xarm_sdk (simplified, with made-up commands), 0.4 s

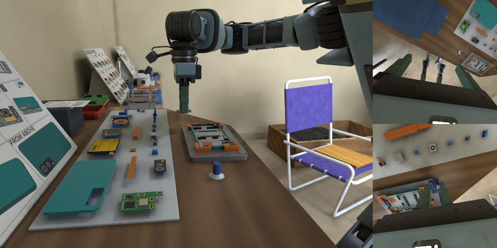R 433 -394 59, 1 0 -100, -26 -97 0, 24. L 500 73 284, 0 0 -100, 0 -100 0, 110. Base. Camera 669 261 226, -33 -90 -30, -94 35 -1
right.set_servo_cartesian([433.2, -393.5, 58.7, 179.9, -0.4, -14.8])
right.set_gripper_position(183)
left.set_servo_cartesian([500.0, 72.6, 284.1, 180.0, 0.0, 0.0])
left.set_gripper_position(850)
base.move(0.0, 0.0, 0.0)

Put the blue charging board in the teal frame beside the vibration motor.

right.set_servo_cartesian([397.9, -344.4, 51.6, 180.0, -0.2, -14.8])
right.set_gripper_position(167)
left.set_servo_cartesian([499.9, 72.6, 284.1, 180.0, 0.0, 0.0])
base.move(0.0, -0.1, 0.0)
